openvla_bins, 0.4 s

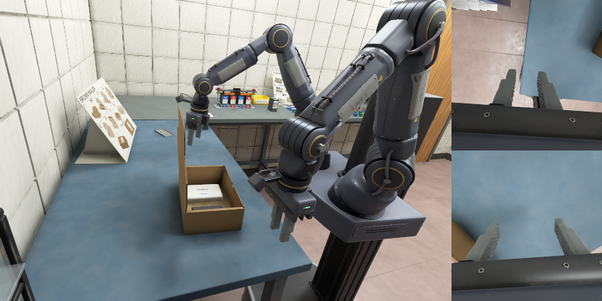R -128 -49 1007, -19 87 46, 27 -41 87, 76. L 122 178 554, -9 90 43, -35 -43 83, 29. Base. Camera 516, 10 -90 -42

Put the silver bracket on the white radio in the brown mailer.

96 98 206 126 162 153 187 128 128 128 128 128 128 68 128 128 128
